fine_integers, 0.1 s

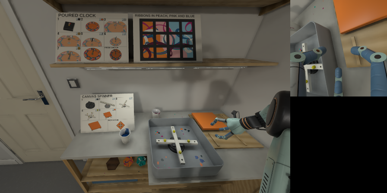R 354 -412 126, 58 16 -80, -72 -35 -60, 63, tips 0 -39 146, 34 20 146, -35 20 146. Base. Camera 69 181 613, 84 -28 -47, -32 -95 0
35433,-41213,12579,-21731,14217,-5785,6318,0,-3946,14622,3405,1993,14627,-3459,1979,14622,0,0,0

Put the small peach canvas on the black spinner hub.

35634,-43787,12122,-20267,15460,-6663,6343,0,-3995,14628,3470,2050,14599,-3473,1975,14603,-7,-6,0
